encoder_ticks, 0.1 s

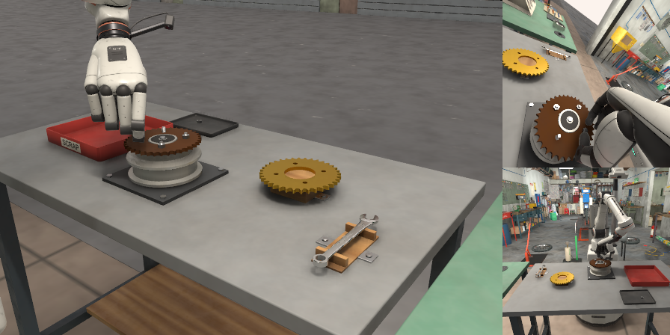R joints -18 20 97 -60 113 109, 524 39 85, 2 -1 -100, -55 -84 0, 8, tips 25 46 155, 25 88 156, 9 62 105, -14 57 94, -30 56 84. Torso joints 409. Base. Camera 18 -751 409, 66 64 -39, 69 -73 -1
1846,2272,3157,1365,3330,3294,8,25,46,155,25,88,156,9,62,105,-14,57,94,-30,56,84,409,0,0,2048

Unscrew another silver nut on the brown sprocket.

1877,2316,3096,1393,3417,3343,8,25,46,155,25,87,156,9,62,104,-14,57,93,-30,56,83,409,0,0,2048
